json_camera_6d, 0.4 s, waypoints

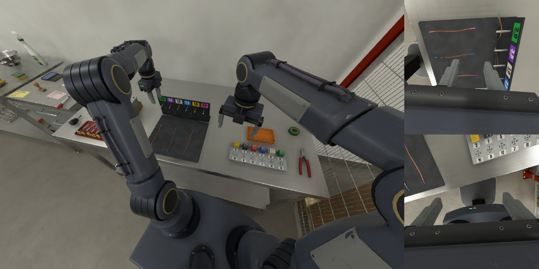R 125 -19 495, 0 60 80, 91 34 -25, 110. L -236 -188 693, 0 59 81, 36 -75 55, 45. Camera 1546, 0 -60 -80
{"right": {"position": [0.125, -0.019, 0.495], "rotation": [0.419, -0.728, 0.543, 0.908, 0.336, -0.251], "gripper": 0.110}, "left": {"position": [-0.236, -0.188, 0.693], "rotation": [-0.931, -0.295, 0.213, 0.364, -0.753, 0.548], "gripper": 0.045}}

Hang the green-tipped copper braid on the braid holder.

{"right": {"position": [0.125, -0.020, 0.495], "rotation": [0.419, -0.729, 0.542, 0.908, 0.336, -0.250], "gripper": 0.110}, "left": {"position": [-0.219, -0.180, 0.656], "rotation": [-0.932, -0.293, 0.215, 0.363, -0.749, 0.554], "gripper": 0.045}}
